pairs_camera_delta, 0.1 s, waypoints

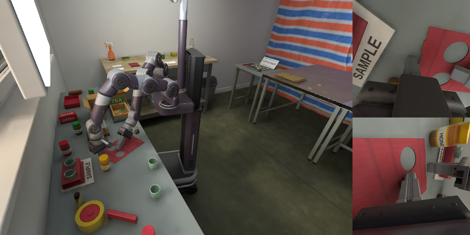R -360 185 1115, -40 88 -26, -30 -39 -87, 0. L -427 233 1045, -2 84 54, 60 -42 68, 0. Base. Camera 775, 2 -85 -53

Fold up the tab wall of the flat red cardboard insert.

R: position x=+0 y=+11 z=+9 rotation rx=+1.5 ry=+0.3 rz=-0.5 grip=+5 | L: position x=+4 y=+3 z=+2 rotation rx=+0.0 ry=+0.1 rz=+0.1 | base forward=+0 left=+0 turn_left=+0.0
